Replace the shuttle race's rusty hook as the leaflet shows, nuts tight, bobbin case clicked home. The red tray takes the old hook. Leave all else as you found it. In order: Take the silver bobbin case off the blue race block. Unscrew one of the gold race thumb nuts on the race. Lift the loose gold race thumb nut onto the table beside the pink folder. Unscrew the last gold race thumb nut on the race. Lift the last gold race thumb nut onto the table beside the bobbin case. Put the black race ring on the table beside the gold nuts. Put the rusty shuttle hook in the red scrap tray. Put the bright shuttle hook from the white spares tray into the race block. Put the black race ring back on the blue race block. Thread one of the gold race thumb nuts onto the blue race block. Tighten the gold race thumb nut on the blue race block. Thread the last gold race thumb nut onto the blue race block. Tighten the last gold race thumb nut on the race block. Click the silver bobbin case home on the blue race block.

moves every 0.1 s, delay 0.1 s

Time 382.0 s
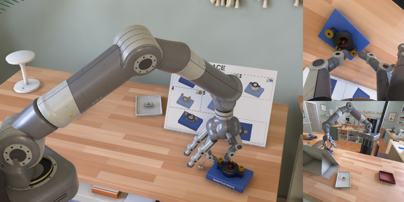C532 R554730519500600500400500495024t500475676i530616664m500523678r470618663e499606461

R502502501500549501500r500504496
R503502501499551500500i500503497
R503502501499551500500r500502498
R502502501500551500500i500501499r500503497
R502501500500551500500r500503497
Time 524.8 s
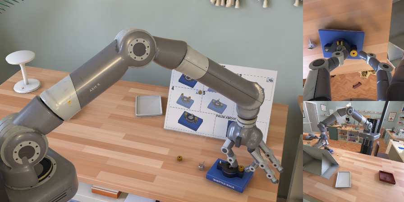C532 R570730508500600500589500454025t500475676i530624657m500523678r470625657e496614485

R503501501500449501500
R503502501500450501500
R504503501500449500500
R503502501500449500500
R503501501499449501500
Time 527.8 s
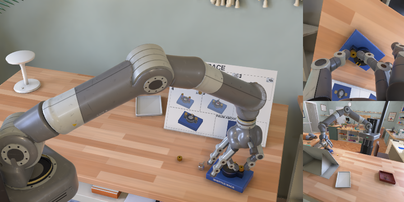C532 R570731508500600500400500496015t500480676i530601673m500518678r470601674e506616455

R503501502499545500500t500509497m500488495r500497501
R503501502499551500500t500510496i500497501m500487495r500497501
R503501502500551500500
R503500501500551500500r500498501
R503500501500551500500
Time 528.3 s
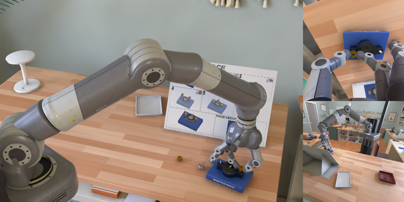C532 R570731508500600500426500568013t500480676i530595676m500517677r470596676e504615461

R503501502500551500500
R503501501500551500500
R503500501499550501500
R503500501499551501500
R503501501500551500500
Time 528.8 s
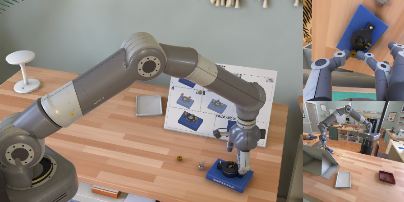C532 R570731508500600500516500599014t500480676i530595676m500517678r470594676e502613468

R503501501500551500500
R503501501499551500500
R503501501499550500500
R503501501500550500500
R503501501500551500500
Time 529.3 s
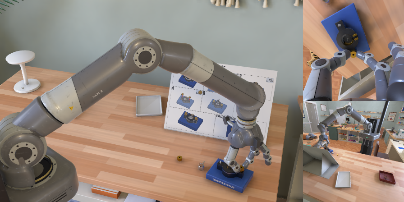C532 R570731508500600500591500541014t500480676i530595676m500517678r470594676e499613477

R503501501500551501500
R503501501500551501500
R503501501499551500500
R503501501499551500500
R502501501499551500500
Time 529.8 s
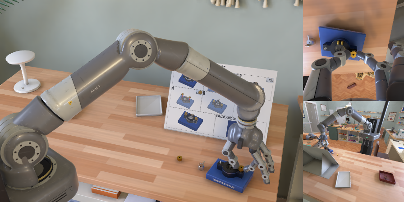C532 R570731508500600500584500446013t500480675i530595676m500517678r470594676e496615486

R503501501500550500500
R503501501500550500500
R502501502499551500500
R503501502499551500500
R503501501500551500500
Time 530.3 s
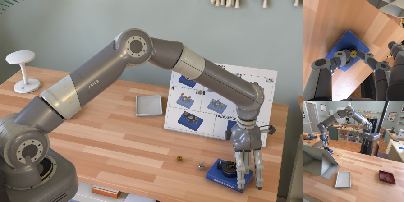C532 R570732508500600500500500400013t500480675i530595676m500517678r470594676e493619495

R503501501500551500500
R503501502500550500500
R503501502499550500500
R503501501499551500500
R503501502500551500500
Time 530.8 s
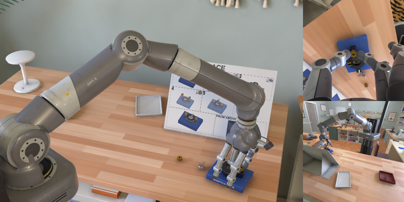C532 R570731508500600500417500444013t500481675i530595676m500517678r470594676e490625503

R503500502500551500500t500505498m500492497
R503498501500551500500t500501500m500498500
R503497502499542500500t500499500m500501500
R503498501499522500500t500498500m500502500
Rt500496500m500504500
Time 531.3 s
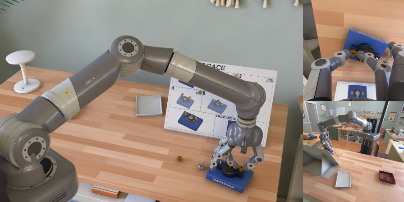C532 R570730508500600500406500535015t500480676i530595676m500518678r470594676e487632510

Rt500496500i500505498m500505500r500506497
Ri500515492r500516491
Rt500498500i500517491r500520489
Ri500516490r500519487
R503504500t500499500i500514490r500514490
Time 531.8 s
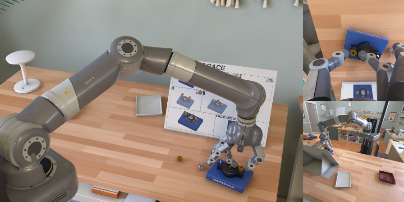C532 R570730508500600500408500539024t500476676i530607670m500523678r470609669e486632510

Rt500499500i500512491r500509492
Rr500506495
Ri500504497
Ri500501499
R503502501500499500500r500504496
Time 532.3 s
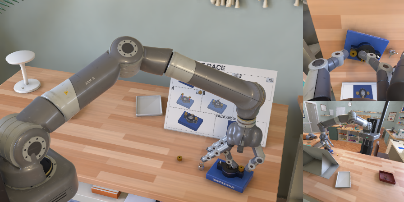C532 R570730508500600500408500539025t500475676i530624658m500523678r470622660e486632510

R503502501500482501500
R503502501500461501500i500502498
R504502501500451500500r500503497
R504501501500449500500i500503497
R503502502500449500500
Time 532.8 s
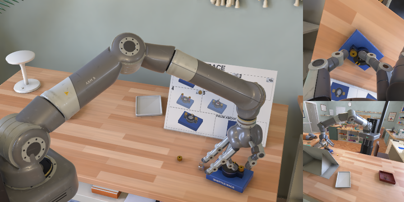C532 R570730508500600500402500481025t500475676i530622659m500523678r470621660e488628507

R503504501500449500500
R503504501499448501500r500503497
R503504501499449501500
R503503501500449500500
R503502501500449500500t500502500i500502498m500498500r500505496
